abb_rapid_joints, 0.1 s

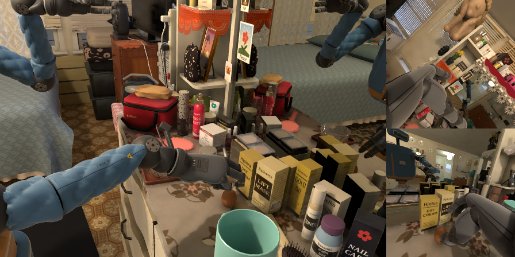R joints 51 41 -51 80 8 -45 95, 719 -339 917, 55 25 -80, 73 -61 31, 54, tips 17 12 124, 27 82 125, 6 82 124, -13 40 67. L joints 50 14 -22 141 3 -91 116, 512 121 1289, 68 -73 0, -73 -68 3, 96, tips 17 13 122, 29 -106 124, 6 -107 125, -18 -107 121. Torso joints 368. Camera 412 -878 1369, 34 82 -45, 93 -36 4
T_ROB_R: MoveAbsJ [50.8,41.5,-50.6,79.7,7.6,-45.3,94.7], vmax, fine, tool0;
T_ROB_R: g_MoveTo 53.7;
T_ROB_R: Set_thumb [16.8,12.0,123.9];
T_ROB_R: Set_index [26.8,82.3,124.8];
T_ROB_R: Set_middle [5.6,82.2,124.3];
T_ROB_R: Set_ring [-13.1,40.2,66.9];
T_ROB_L: MoveAbsJ [49.5,14.2,-21.9,141.2,3.3,-91.1,116.3], vmax, fine, tool0;
T_ROB_L: g_MoveTo 96.0;
T_ROB_L: Set_thumb [16.8,12.6,122.0];
T_ROB_L: Set_index [29.1,-105.9,123.5];
T_ROB_L: Set_middle [5.6,-106.9,124.6];
T_ROB_L: Set_ring [-18.0,-107.0,121.0];
Set_torso [368.2];

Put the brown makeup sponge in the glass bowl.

T_ROB_R: MoveAbsJ [50.3,38.4,-50.5,74.6,5.0,-42.2,95.3], vmax, fine, tool0;
T_ROB_R: g_MoveTo 54.2;
T_ROB_R: Set_thumb [16.9,11.9,123.9];
T_ROB_R: Set_index [26.8,82.1,124.0];
T_ROB_R: Set_middle [5.6,82.3,124.3];
T_ROB_R: Set_ring [-13.1,40.3,67.1];
